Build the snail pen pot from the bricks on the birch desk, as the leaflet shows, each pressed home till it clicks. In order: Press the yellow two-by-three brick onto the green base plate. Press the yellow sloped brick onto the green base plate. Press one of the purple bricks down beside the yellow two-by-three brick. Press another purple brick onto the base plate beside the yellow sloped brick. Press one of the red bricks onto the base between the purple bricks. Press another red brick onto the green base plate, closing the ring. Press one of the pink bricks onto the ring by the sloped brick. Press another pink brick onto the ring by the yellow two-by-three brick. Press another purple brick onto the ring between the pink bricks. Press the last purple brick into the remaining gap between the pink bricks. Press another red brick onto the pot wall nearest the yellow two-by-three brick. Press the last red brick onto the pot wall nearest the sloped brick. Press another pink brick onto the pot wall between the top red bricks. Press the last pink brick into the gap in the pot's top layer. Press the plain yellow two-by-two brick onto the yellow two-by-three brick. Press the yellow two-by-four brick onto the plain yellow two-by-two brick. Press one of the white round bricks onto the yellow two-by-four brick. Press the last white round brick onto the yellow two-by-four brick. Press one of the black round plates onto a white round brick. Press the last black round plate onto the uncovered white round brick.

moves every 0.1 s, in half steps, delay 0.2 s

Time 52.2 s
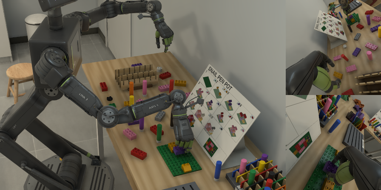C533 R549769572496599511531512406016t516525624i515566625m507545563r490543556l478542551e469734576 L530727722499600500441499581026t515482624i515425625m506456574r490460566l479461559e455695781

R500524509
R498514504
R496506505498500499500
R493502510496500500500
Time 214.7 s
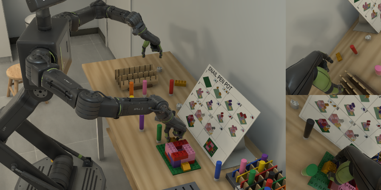C533 R537770587490599496593511535014t515527624i515567625m507545563r490543556l478542551e454699546 L517737720500600500400500506050t515497625i515408625m507456574r490459566l479461560e440695779

R498504499
R502510501
R500518500
R498522499
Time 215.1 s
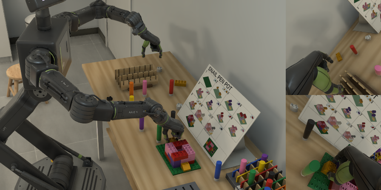C533 R536770586499600500594501535014t515527624i515567625m507545563r490543556l478542551e450700542 L517736720500600500400500506050t515497625i515408625m507456574r490459566l479461560e440695779

R498520499
hold
hold
R498512499
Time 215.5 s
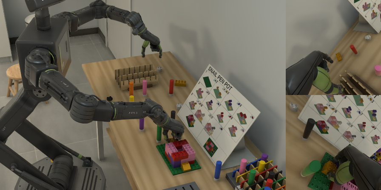C533 R537771587500600500594500535014t515526624i515566625m507545563r490543556l478542551e451701543 L516736720500600500400500506050t515497625i515408625m507456574r490459566l479461560e440695778

R496504498
R496502498
hold
hold
R498500499t502519495i503482495 L517508501t500506500i500494500
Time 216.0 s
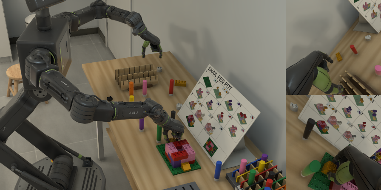C533 R537771587499600500594501535014t515526624i515566625m507545563r490543556l478542551e451700542 L517737720500600500400500506050t515497625i515408625m507456574r490459566l479461560e440695778

R500498500t500506499i501494499 L541522501500502500500
R500496500t500499500i500501500 L562534500500506500500i500496500
R497490501t500497500i500503500e502488501 L577542500501506498500e544516467
R492466498500496500500t500495500i500505500 L581550502501506498500e545516464
